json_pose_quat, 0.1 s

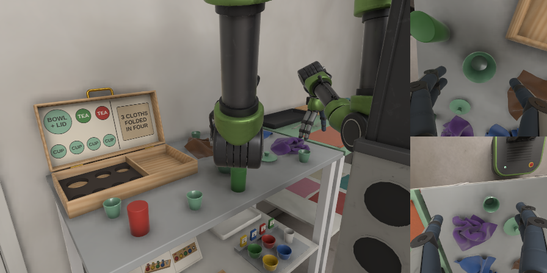R 299 -432 973, 0 0 -100, 0 100 0, 126, tips 0 -75 146, 12 74 147, -12 74 147. L 446 -97 967, 0 0 -100, 99 17 0, 113, tips 0 66 146, 12 -65 147, -12 -65 147. Base. Camera -204 505 1290, 75 -58 -32, -62 -79 -1
{"right": {"position": [0.299, -0.432, 0.973], "rotation": [0.000, -0.001, 1.000, 0.002], "gripper": 0.126, "thumb": [0.000, -0.075, 0.146], "index": [0.012, 0.074, 0.147], "middle": [-0.012, 0.074, 0.147]}, "left": {"position": [0.446, -0.097, 0.967], "rotation": [0.000, 0.645, 0.764, -0.001], "gripper": 0.113, "thumb": [0.000, 0.066, 0.146], "index": [0.012, -0.065, 0.147], "middle": [-0.012, -0.065, 0.147]}, "base": [0.000, 0.000, 0.000]}

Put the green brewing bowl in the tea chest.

{"left": {"position": [0.447, -0.097, 0.944], "gripper": 0.114}}
